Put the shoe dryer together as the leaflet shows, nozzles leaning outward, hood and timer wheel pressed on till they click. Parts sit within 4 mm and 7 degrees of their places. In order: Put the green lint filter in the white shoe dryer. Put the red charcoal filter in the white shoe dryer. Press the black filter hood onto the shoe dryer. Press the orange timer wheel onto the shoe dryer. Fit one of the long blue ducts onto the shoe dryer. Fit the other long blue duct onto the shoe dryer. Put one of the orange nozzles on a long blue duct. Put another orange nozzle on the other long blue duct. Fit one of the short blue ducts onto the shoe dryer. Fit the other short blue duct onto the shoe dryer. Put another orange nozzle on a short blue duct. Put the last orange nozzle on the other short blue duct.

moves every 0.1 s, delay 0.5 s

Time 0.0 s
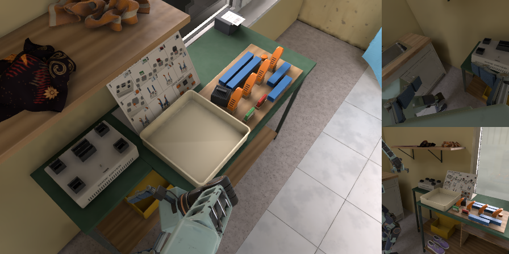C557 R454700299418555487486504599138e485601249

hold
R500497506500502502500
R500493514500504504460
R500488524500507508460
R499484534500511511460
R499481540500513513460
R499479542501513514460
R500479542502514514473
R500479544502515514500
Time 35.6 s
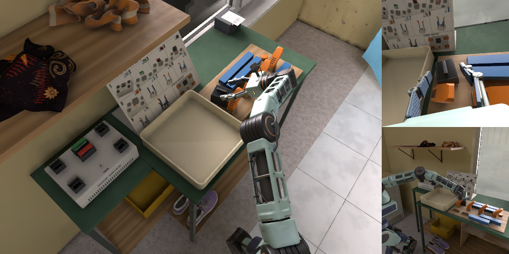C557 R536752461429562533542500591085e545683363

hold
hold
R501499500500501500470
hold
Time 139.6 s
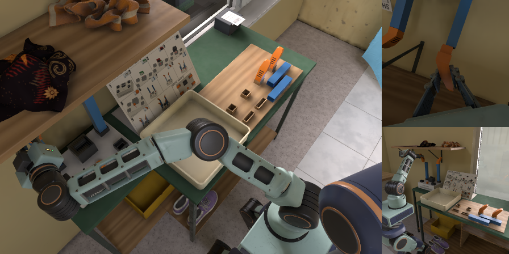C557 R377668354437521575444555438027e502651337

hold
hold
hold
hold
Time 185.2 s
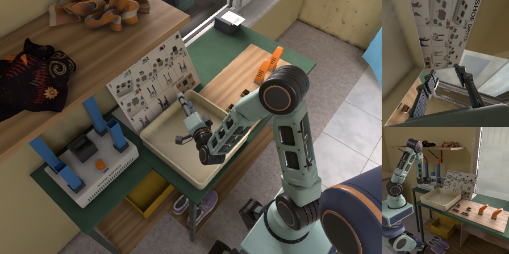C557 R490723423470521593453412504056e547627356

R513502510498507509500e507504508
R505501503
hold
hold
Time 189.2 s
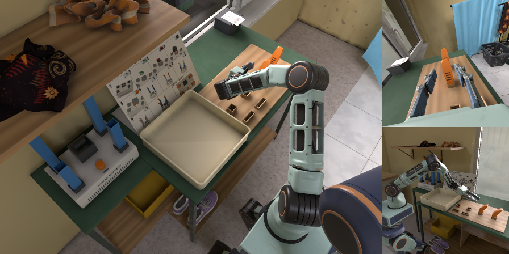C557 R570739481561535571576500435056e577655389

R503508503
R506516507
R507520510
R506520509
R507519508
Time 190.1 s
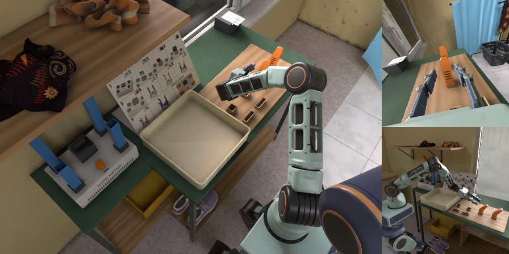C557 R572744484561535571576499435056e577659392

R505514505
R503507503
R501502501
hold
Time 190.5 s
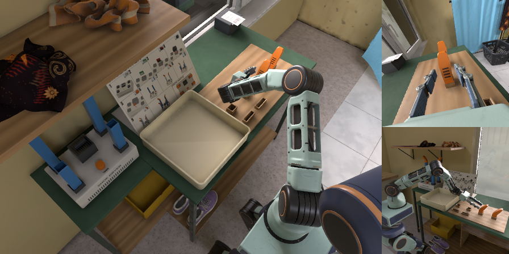C557 R575753487561535571576499435056e578666395

R500500500500500500466
hold
hold
hold
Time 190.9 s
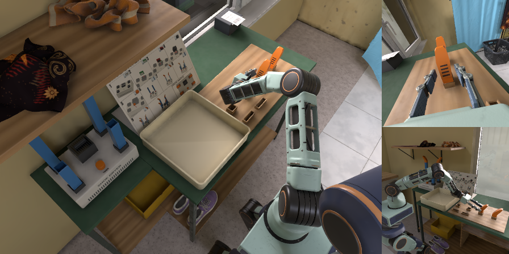C557 R577758490561535571576499435056e579670397

hold
hold
hold
hold
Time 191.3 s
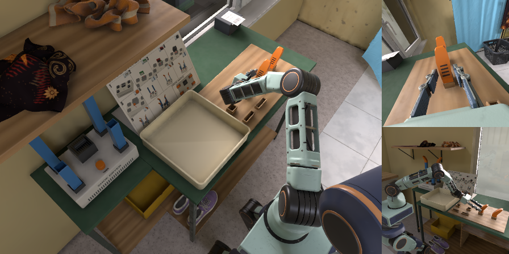C557 R577758490561535571576499435041e579670397

R500489500
R499477499
R494468497500498501500
R487467495500495501500
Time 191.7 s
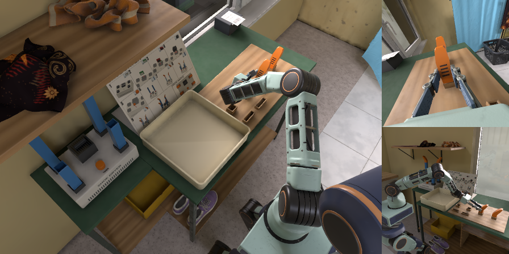C557 R577758490561535571576499435032e579670397

R473472488500490500500
R459481483499485500500e501474485
R452484480499482500500e501475484
R453484480499481501500e500476483
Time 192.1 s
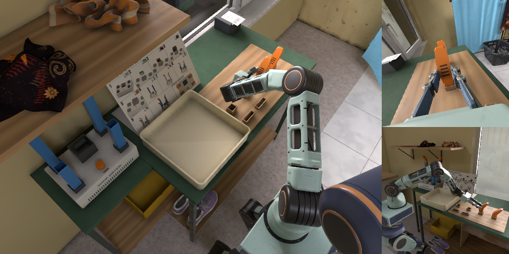C557 R577752489561535571576500435032e579667396

R453484480499481501500e500477483
R453484480499481500500
R453485479499481500500
R453484478499481500500
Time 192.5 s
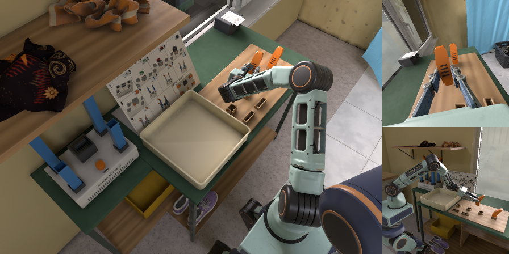C557 R563741484546536581587500450032e580655389

R454484477499481500500
R455484477499481500500
R455484477499481500500
R456485477498481500500e505487483
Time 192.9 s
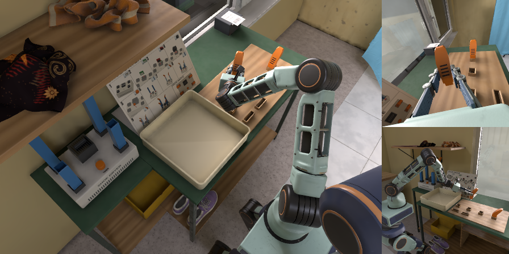C557 R543734475522537590597500476032e580645382

R456484476499481500500
R457484475499481500500
R457484474499481500500
R460485474499481500500
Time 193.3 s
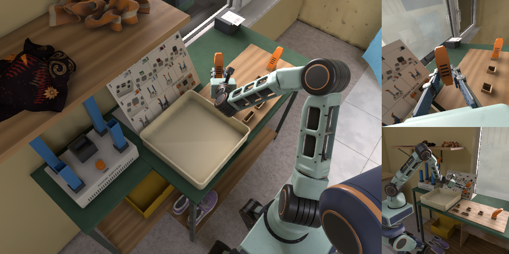C557 R522727465496539592600500504032e579636374

R460485473500481501500
R461484472500481501500
R462484472500481500500
R462484471499481500500
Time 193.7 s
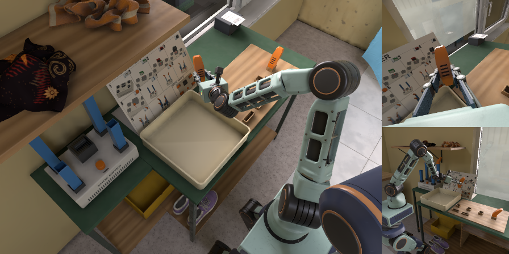C557 R503720455470540587595500532032e580630366

R463484471500481500500
R463483470500480500500
R465482469500481501500
R466481467500481501500
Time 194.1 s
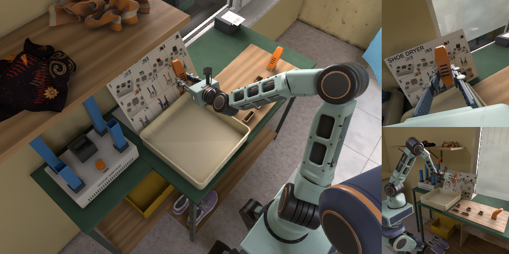C557 R486713443447540575582500558032e582627361

R467481466500481501500
R467481466500480501500
R468482466500481501500
R469483465500481501500
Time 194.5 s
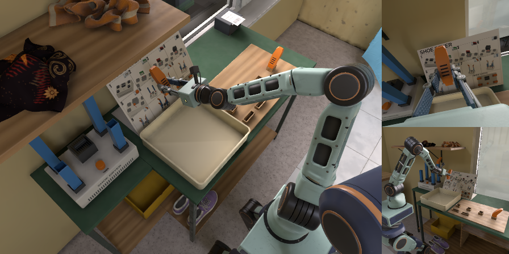C557 R469705430429541557562500578032e585627360

R469485463500481501500
R470488463500481501500
R472492462500481501500
R473494462500481502500
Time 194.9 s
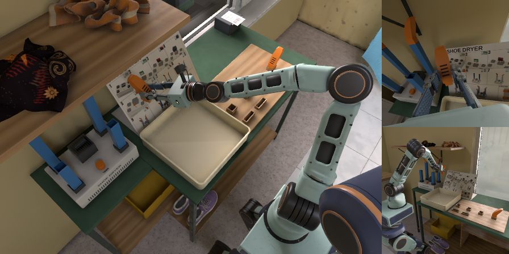C557 R455697415415541534538500593032e589630364

R474496461500481502500
R474497461499481501500e481526526
R475497461499481501500
R475498460499481501500
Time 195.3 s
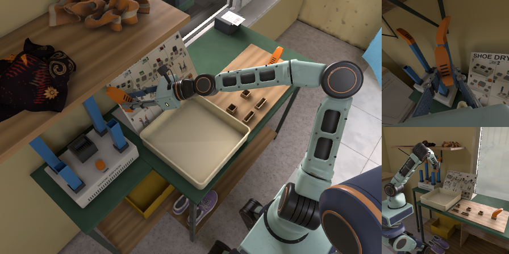C557 R441691399409540509510500599032e588636372

R476500460500481502500
R476502459500481502500
R477504459499482502500
R477504458499481501500e459527509
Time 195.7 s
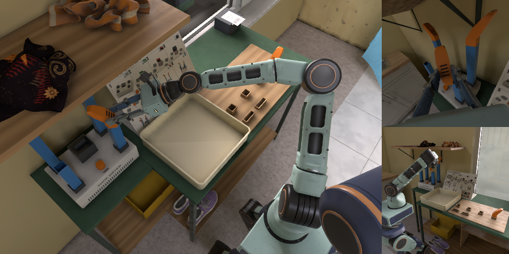C557 R430689382409538483481501598032e581645382

R477504460499482501500e456527505
R476505463499482501500
R472504474499485502500
R467503486499488502500
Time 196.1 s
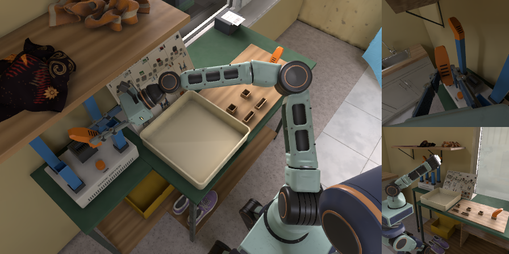C557 R419690365417537457454500589032e567656390

R468502501500492501500
R472501511
R479499515500500500500
R484499513
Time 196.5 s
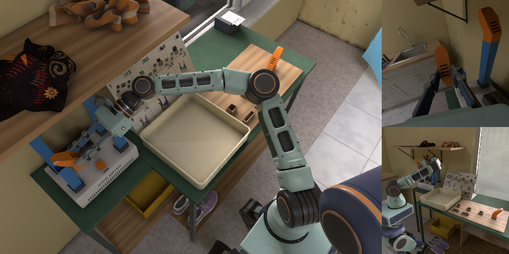C557 R409692348432535436432501573032e547667392

R491499508
hold
hold
hold
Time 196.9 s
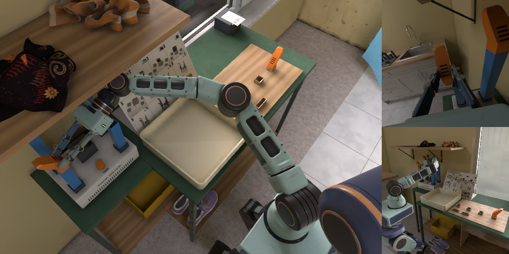C557 R396694349439534429424500565032e527675386

hold
hold
hold
R499504499500499501500
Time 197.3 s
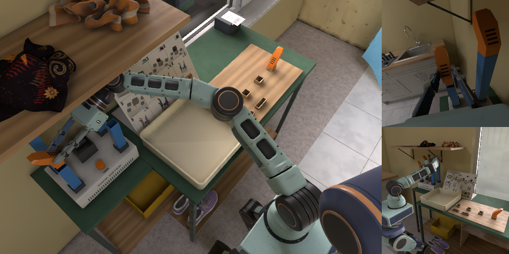C557 R393693352438534429425500566032e522677383

R498508498500498501500
R499510499
R500509499
R500509500e500510504
R500511500e500511504
R500514501e500508503
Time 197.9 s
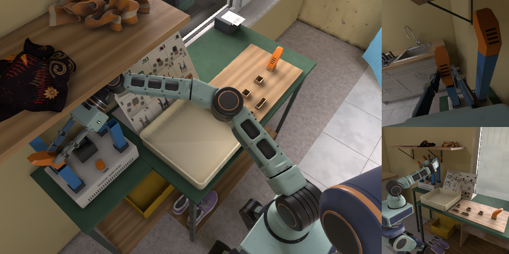C557 R392695351439534429424500565032e522677383

R499518500e500506502
R499521500e499507502
R499521500e498505501
R499517500
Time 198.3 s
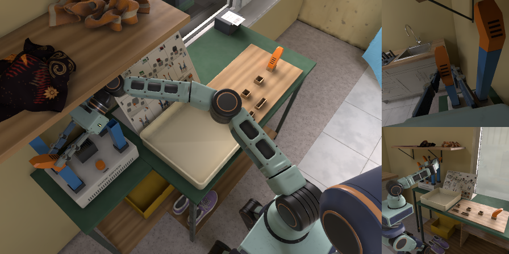C557 R392698351439533428424500565032e521680384

hold
hold
R499506500
R499501500501499498522
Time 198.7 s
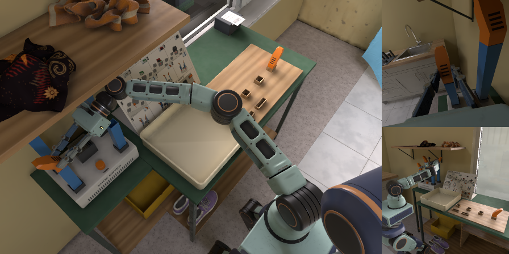C557 R392701351439532428424499565032e522683385

R499500500
hold
hold
hold
hold
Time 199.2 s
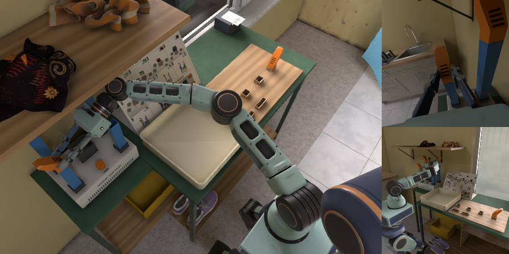C557 R392702351439532428424499565032e522683385

R507496507
R515493515
R523491521501501500500
R528491521501502499500
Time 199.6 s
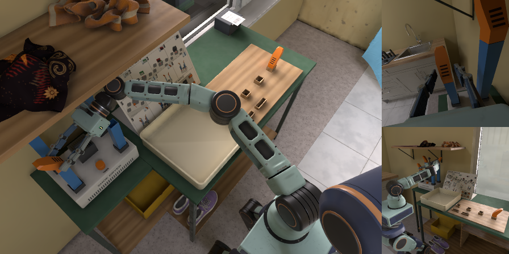C557 R392702351440533427423500564054e521683385

R536491520501504498500e542486518
R543493518502506498500e553482519
R548495515503507497500e560477514
R550497513504508496500e561474507
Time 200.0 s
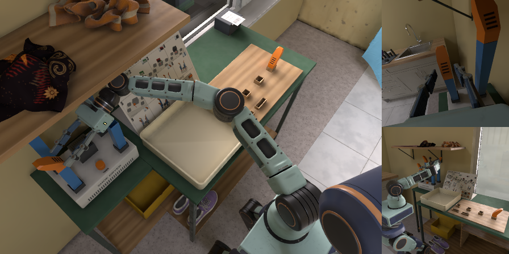C557 R397700355439533428423500564054e524682386

R551498514504509496500
R551498514503508496500
R550499514503508495500
R550498516503509495500
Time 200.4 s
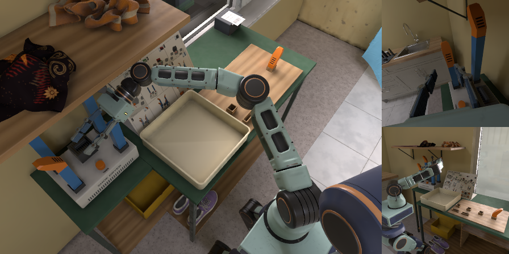C557 R413696364435537434429500570054e542675394

R549497517503509495500e551479482
R548497519503509495500
R548497521502509495500
R548497522502510495500
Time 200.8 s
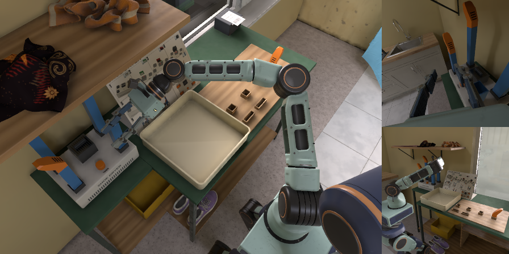C557 R435695370428544446439500579054e569663394

R546497525502510494500e537484470
R546496527502510494500e533487470
R544496529502510494500e528488471
R544496531502510494500
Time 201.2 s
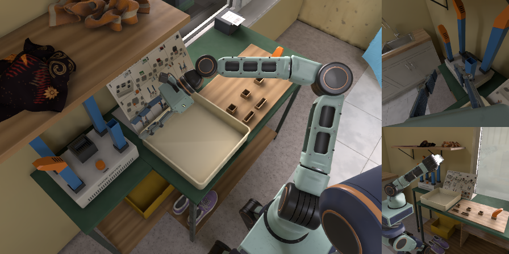C557 R457694378424551459452499588054e592653386

R541496532502510494500
R540496534501511494500
R540495536501511493500e510491478
R539496537501511493500
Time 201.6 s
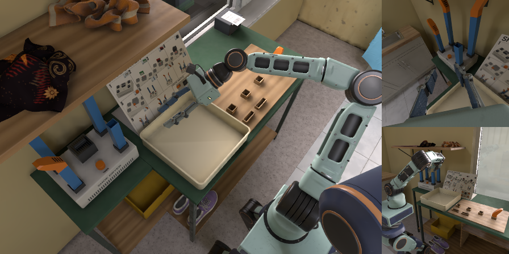C557 R477692388423558473467500594054e609646372

R535496535501511494500
R530497531501509495500
R523497524500507496500
R515498516500505497500e500498497
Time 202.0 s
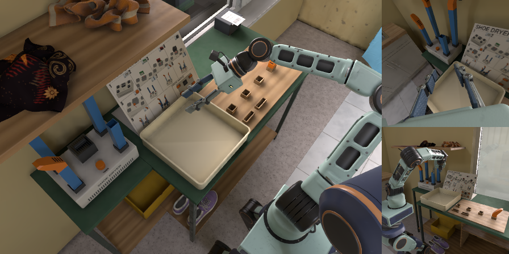C557 R496691402425565487483500599054e618640359

R507499508
R502500503
hold
hold
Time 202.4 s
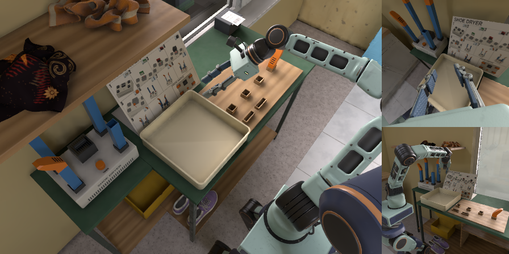C557 R511689416429571499498500600054e620637352

hold
B499497500
B498492500
B497486500
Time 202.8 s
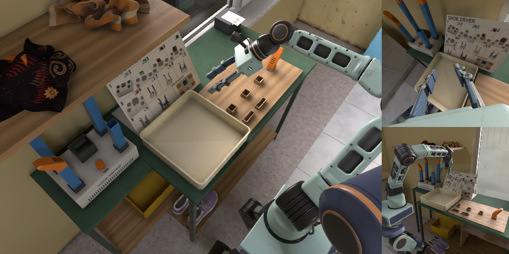C557 R514689419431572501501500600054e620637352

B496481500
B495476500
B494472500
B493469499
B493466499
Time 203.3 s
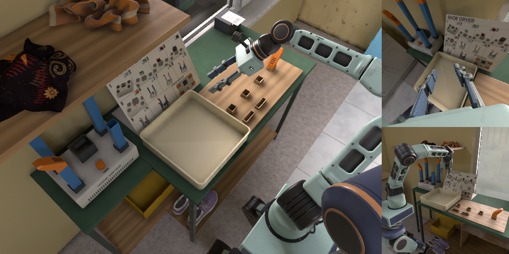C557 R516689420431572501501500600054e621636353

B493464500
B492464500
B492464500
B492465500
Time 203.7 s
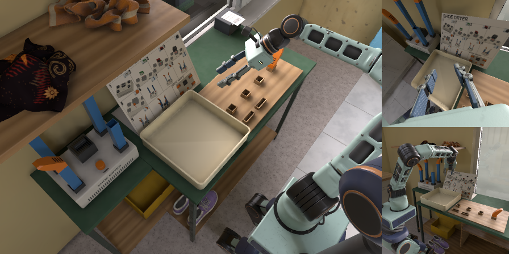C557 R524689427431572501501500600054e629636359

B493467500
B494470499
B495474499
B495479500
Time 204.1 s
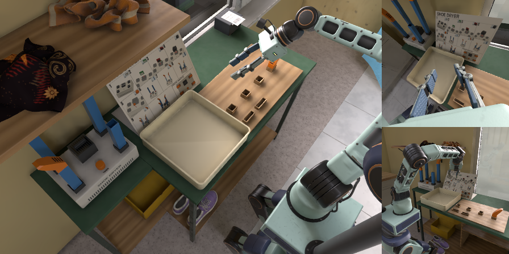C557 R537689437431572501501500600054e641637368

B496483500
B497488500
B499494500
hold
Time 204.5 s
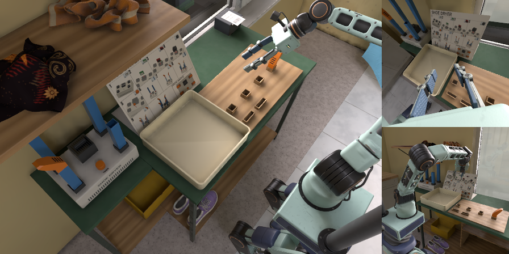C557 R549689445431572501501500600054e653637377

hold
hold
hold
R506505507499502501492
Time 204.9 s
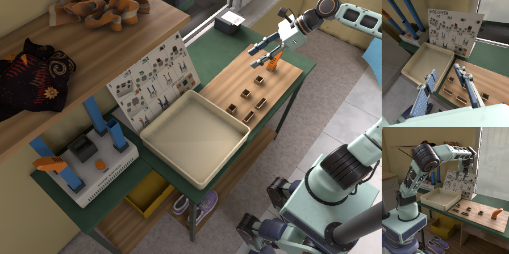C557 R555689449431572501501500600054e660637382

R513510514497505502500
R521515522495508503500
R526520528494509503500e512515509
R529522531493510503500e513519511
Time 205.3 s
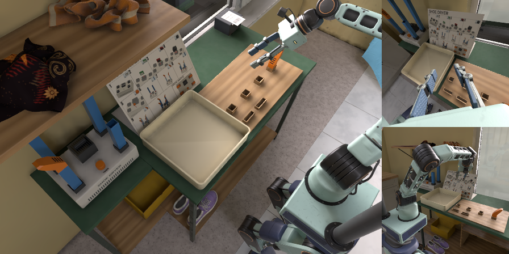C557 R554689449431572501501500600054e660637382

R530523533493511504500e513519511
R530523533493512504500e512519511
R531524534493512504500
R531524534493511504500
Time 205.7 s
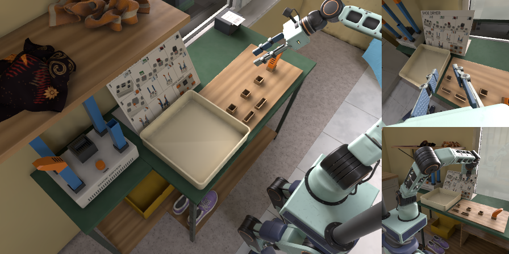C557 R561694456429570503510505599046e662639383

R530523533493510504500
R531523534493511504500e508524513
R531523534493511505500e508526513
R532521534493511505500e505525514
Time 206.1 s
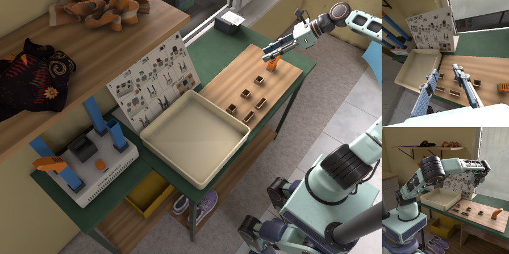C557 R575704471425566507525517595046e668648388

R532520535492511505500e503526515
R532519535492511505500e501527516
R532520535493511505500
R529525532494510505500
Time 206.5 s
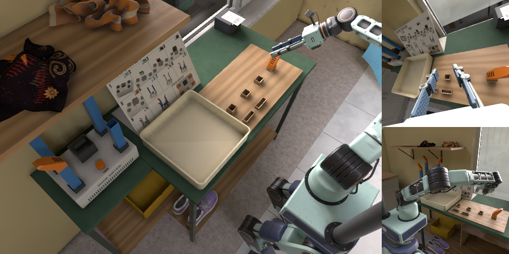C557 R588715485423562512538530588046e672658394

R525531528494509504500
R522534524495508503500
R517531519496506503500
R513526514497504502500
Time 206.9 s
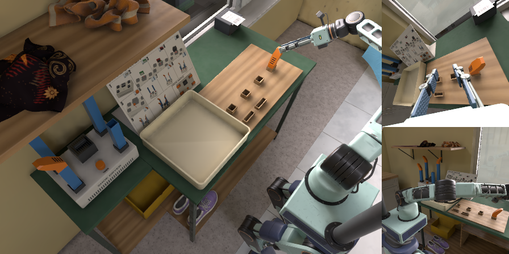C557 R603724500420557517548544576046e673670401

R507518508499503501500
R502509503
hold
R500500500
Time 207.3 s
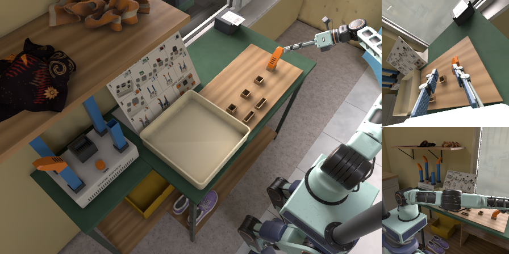C557 R614737511419554522553553566046e671682408

hold
hold
R493505501e500506502
R486510502
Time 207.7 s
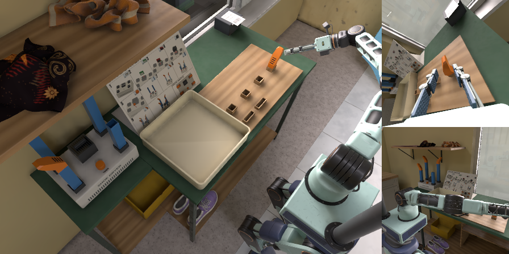C557 R616744514418553524554555563046e670689412

R482514503499500500500
R483513503
R484513503
R485512502
R487511502
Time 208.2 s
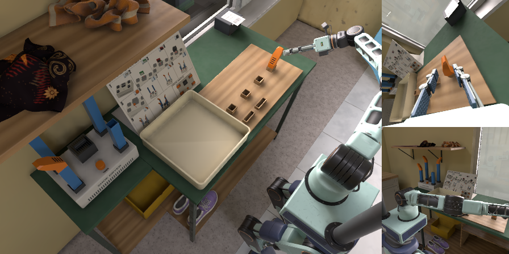C557 R614746515419553524554555563046e670690411

R489509502
R493505501
hold
hold
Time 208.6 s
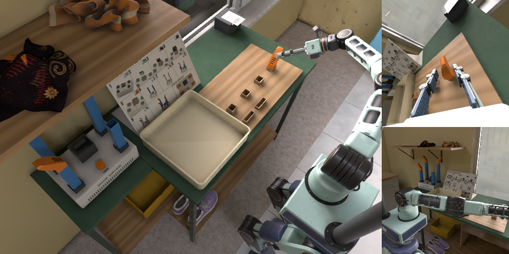C557 R607751516419553523554556563046e668693414

R500500500500500500470
R500500500
hold
hold
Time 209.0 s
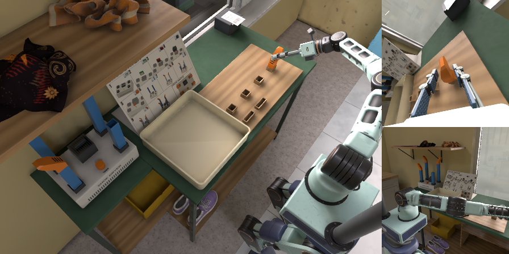C557 R603754517419553523554556563046e666694415

hold
hold
hold
hold
R500488500
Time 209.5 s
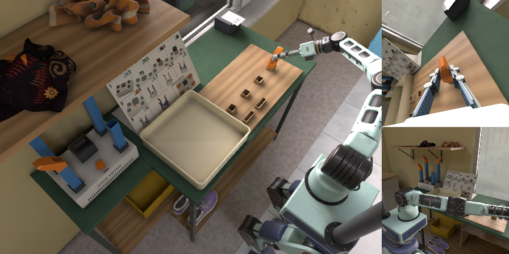C557 R603754517419553523554556563028e666694415

R499476499
R492469496
R483469493501500502500e505483494
R468475487502500505500e510489490
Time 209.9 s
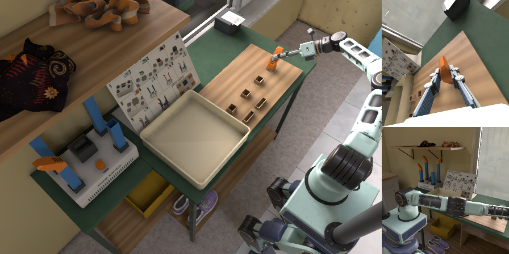C557 R603754517419553523554556563027e666694415

R456483481502500506500
R450488479502499507500
R449487478502499507500
R451488479501500507500e504501497
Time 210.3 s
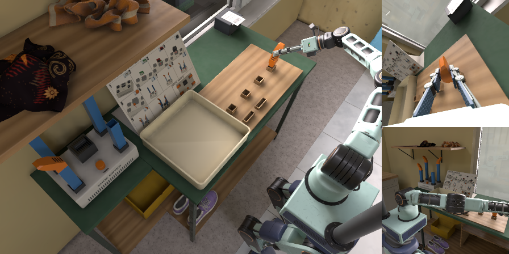C557 R602746516419553523555556563027e666688414

R450487478501500507500e503503498
R451488477502500507500e500503501
R450487475502500506500e498504503
R451486475502500506500
